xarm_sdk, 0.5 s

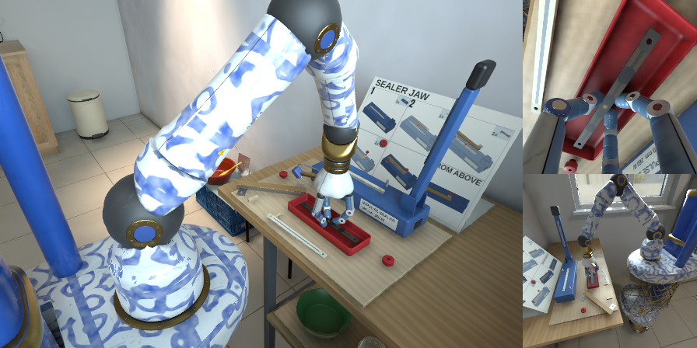R 494 19 790, -1 1 -100, 100 -1 -1, 16, tips 0 -17 147, 12 9 146, -13 9 145. Base. Camera -44 -425 1355, 50 68 -54, 80 -60 -1
arm.set_servo_cartesian([493.8, 18.8, 789.7, -179.6, -0.3, 89.5])
arm.set_gripper_position(95)
arm.move_thumb(0.0, -17.4, 147.0)
arm.move_index(12.1, 8.8, 145.8)
arm.move_middle(-12.8, 8.8, 145.3)
base.move(0.0, 0.0, 0.0)

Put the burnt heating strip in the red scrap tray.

arm.set_servo_cartesian([493.9, 18.9, 786.5, -179.7, -0.3, 89.5])
arm.set_gripper_position(7)
arm.move_thumb(0.0, -14.1, 145.3)
arm.move_index(11.6, 6.9, 144.4)
arm.move_middle(-12.3, 7.0, 144.8)
